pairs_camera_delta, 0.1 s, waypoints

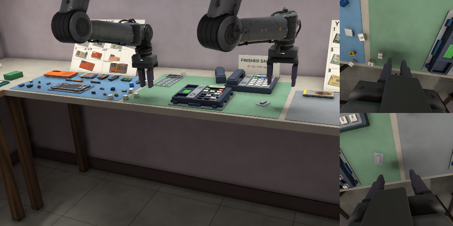R 395 -112 1264, 5 92 38, 91 11 -40, 71. L -95 -119 1468, 6 92 38, 90 11 -42, 26. Base. Camera 494, -6 -93 -38

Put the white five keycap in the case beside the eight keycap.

R: position x=+0 y=-1 z=+1 rotation rx=+0.0 ry=+0.0 rz=-0.1 | L: position x=-47 y=+10 z=+26 rotation rx=+0.1 ry=+0.3 rz=+0.5 | base forward=+0 left=+0 turn_left=+0.0
